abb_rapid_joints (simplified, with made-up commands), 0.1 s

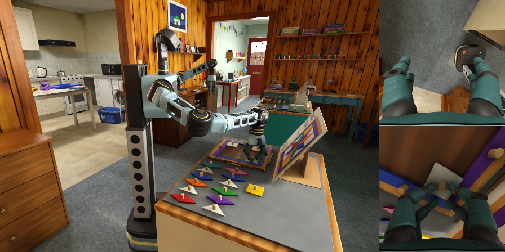R joints 62 45 -64 81 70 -91 25, 540 -277 39, 0 0 -100, 99 10 0, 21, tips 19 -19 131, 19 18 131, -19 18 131, -19 -18 131. L joints -37 86 63 110 96 -115 109, 355 450 260, 0 0 -100, 0 -100 0, 112, tips 19 66 131, 19 -66 131, -19 -66 131, -19 66 131. Torso joints 643. Base. Camera 274 -1193 504, -6 95 -31, 100 6 0
T_ROB_R: MoveAbsJ [61.8,44.8,-64.3,80.6,69.8,-91.3,25.2], v10, fine, tool0;
T_ROB_R: g_MoveTo 20.6;
T_ROB_R: Set_thumb [18.6,-18.6,130.7];
T_ROB_R: Set_index [18.6,18.2,130.7];
T_ROB_R: Set_middle [-18.6,17.8,130.7];
T_ROB_R: Set_ring [-18.6,-18.3,131.0];
T_ROB_L: MoveAbsJ [-36.8,86.2,62.7,110.4,96.5,-115.3,108.8], v10, fine, tool0;
T_ROB_L: g_MoveTo 111.7;
T_ROB_L: Set_thumb [18.6,66.1,131.1];
T_ROB_L: Set_index [18.6,-66.1,131.0];
T_ROB_L: Set_middle [-18.6,-66.1,131.0];
T_ROB_L: Set_ring [-18.6,66.1,131.0];
Set_torso [642.7];
Set_base [0.0,0.0,0.0];

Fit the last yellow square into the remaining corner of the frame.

T_ROB_R: MoveAbsJ [62.7,45.7,-63.6,81.6,70.5,-92.8,25.2], v40, fine, tool0;
T_ROB_R: g_MoveTo 20.7;
T_ROB_R: Set_thumb [18.6,-18.7,130.7];
T_ROB_R: Set_index [18.6,17.9,130.6];
T_ROB_R: Set_middle [-18.6,17.8,130.1];
T_ROB_R: Set_ring [-18.6,-18.4,131.4];
Set_base [0.1,0.0,0.0];
